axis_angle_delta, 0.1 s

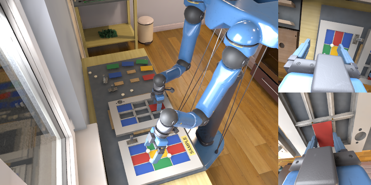R 356 -1 52, 3 5 -100, 1 -100 -5, 55. L 528 398 218, 37 14 -92, 3 -99 -14, 94. Base. Camera 701 870 1152, -17 -67 -72, -96 26 -1

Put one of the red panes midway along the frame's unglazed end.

right position: 0.0 -0.1 -0.6; rotation: 0.89 -0.46 0.00 0.5; gripper: 4.5
left position: 0.0 0.0 0.0
